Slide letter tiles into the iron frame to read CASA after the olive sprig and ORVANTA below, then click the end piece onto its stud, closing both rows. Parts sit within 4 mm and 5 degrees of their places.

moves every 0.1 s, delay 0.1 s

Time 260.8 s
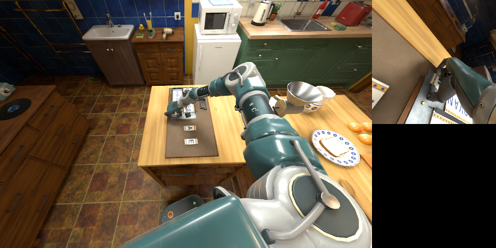C556 R479666378500599516400501495020t517524606i516574608m506544572r490541563l479539557e546562332 E478556

Rm500500497l501500498
Rm500500497r500500497l500500498
Rm500500497r500500497l500500498
Rm500500497l500500498
Rm500500497r500501497l500501498
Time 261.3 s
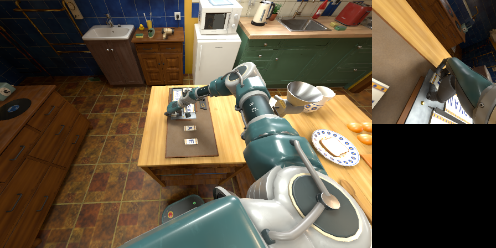C556 R479666378500599516400501495019t517525606i516574608m506544568r490540560l479539554e546562332 E478556

Rm500500497
Rm500501498l500501499
Rm500501498r500501499l500501499
Rl500501499
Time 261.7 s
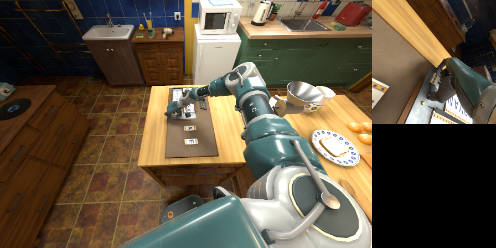C556 R479666378500599516400501495019t517525606i516574608m507544564r490541557l478541552e546562332 E478556

Rr500501499l500501499
Rr499501499
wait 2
R502498498r500501500
R502498497
hold
R502498498
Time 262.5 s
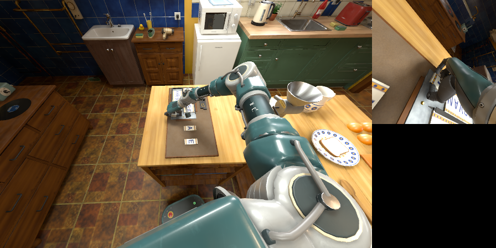C556 R479666378500599516400501495019t517525606i516574608m507545563r490543556l478542551e546561332 E478556

hold
R500499498
hold
hold
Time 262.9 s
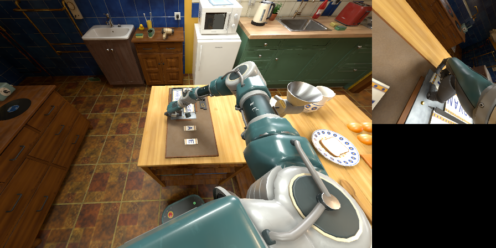C556 R479666378500599516400501495019t517525605i516574608m507545563r490543556l478542551e546561332 E478556

hold
hold
R501498498500500504500
R502498498500500507500
R502498499500500505500t500505499i501493498
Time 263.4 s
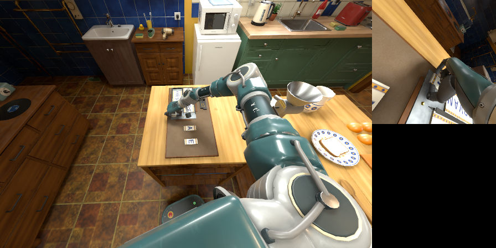C556 R479666378497599516400498495018t517524606i517570607m507545563r490543556l478542551e547562332 E478556

R500499499500500502500t500507499
hold
Ri501494499
hold
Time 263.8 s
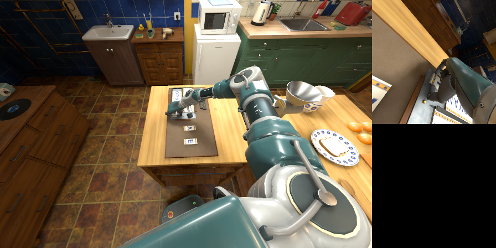C556 R479666378494599516400494495018t516524607i517570607m507545563r490543556l478542551e550564331 E478556

R499499499
R499499498
R499499495
R500499492
R501499489t501508497i501493498
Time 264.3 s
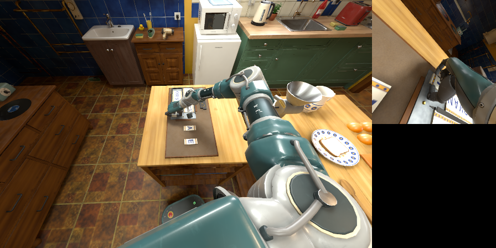C556 R479665377494599516400494495018t516524607i517570608m507545563r490543556l478542551e550564331 E478556

R502499487
R503500486
R502500486
R502500486
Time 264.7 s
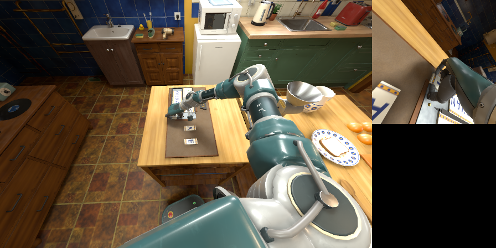C556 R480665373494598516400494495018t516525607i517570608m507545563r490543556l478542551e553562331 E478556

R503499486
R503500487
R502500490
R501499494
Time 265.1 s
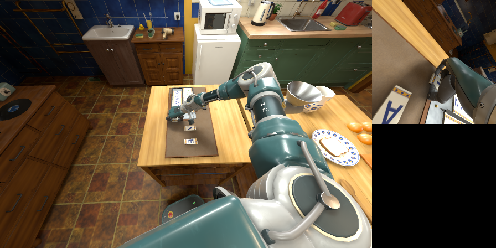C556 R481665368494599516400494495018t517525607i517570608m507545563r490543556l478542551e556561330 E478556

hold
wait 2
Rt501504499i501496499
Rt499500500i500499500
Rt500499500i500501500
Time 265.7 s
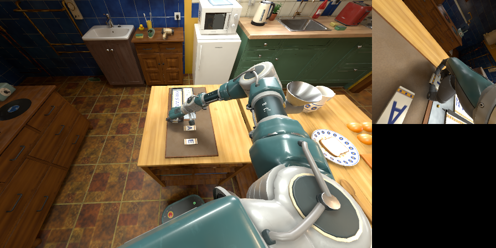C556 R481665366494599516400494495018t517525607i517570608m507545563r490543556l478542551e557560330 E478556

Rt499498500i499502500
Rt500497500i500503500
Rt500496500i500504500
Rt500495500i500504500m500499504r500498503l500499503
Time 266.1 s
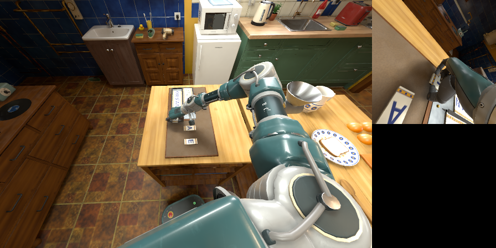C556 R481665366494599516400494495020t516523607i517572608m507545563r490543556l478542551e557560330 E478556

Rm500499506r500499503
Ri499501499m500500507r500498506l501498506
Rm500500506l501499504
Rm500500505l500500503
